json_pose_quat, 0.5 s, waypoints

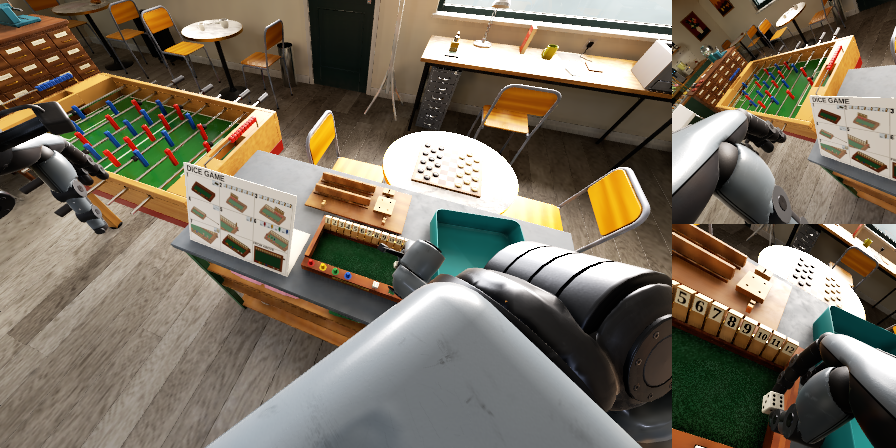R 278 -396 114, 4 16 -99, 42 -90 -13, 4, tips 16 32 123, 25 60 124, 6 45 63, -13 42 57. L 516 123 522, 0 0 -100, -100 0 0, 96, tips 17 13 122, 29 -106 123, 6 -107 125, -18 -107 121. Base. Head -34 54. Camera 110 -41 792, 49 -33 -81, -56 -83 0
{"right": {"position": [0.278, -0.396, 0.114], "rotation": [0.074, -0.973, -0.215, -0.038], "gripper": 0.004, "thumb": [0.016, 0.032, 0.123], "index": [0.025, 0.060, 0.124], "middle": [0.006, 0.045, 0.063], "ring": [-0.013, 0.042, 0.057]}, "left": {"position": [0.516, 0.123, 0.522], "rotation": [0.000, 0.707, -0.707, 0.000], "gripper": 0.096, "thumb": [0.017, 0.013, 0.122], "index": [0.029, -0.106, 0.123], "middle": [0.006, -0.107, 0.125], "ring": [-0.018, -0.107, 0.121]}, "base": [0.000, 0.000, 0.000], "head": [-0.594, 0.943]}

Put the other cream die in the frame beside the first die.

{"right": {"position": [0.235, -0.353, 0.062], "rotation": [0.096, -0.981, -0.164, -0.043], "gripper": 0.000, "thumb": [0.020, 0.043, 0.120], "index": [0.024, 0.049, 0.120], "ring": [-0.013, 0.043, 0.056]}, "left": {"position": [0.517, 0.123, 0.522]}, "base": [0.000, 0.000, -0.001], "head": [-0.587, 0.933]}
